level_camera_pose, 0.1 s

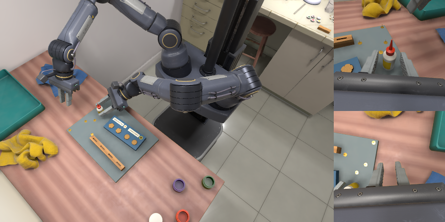R -390 736 465, -19 91 -38, -89 0 45, 24. L -256 789 462, -81 45 -37, -41 0 91, 46. Base. Camera 841, 5 86 50, 100 -5 0
R402684366481591462411500545024 L436697366419545463459500591046 B500500500

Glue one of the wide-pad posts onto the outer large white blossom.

L436697366419545463459500591024
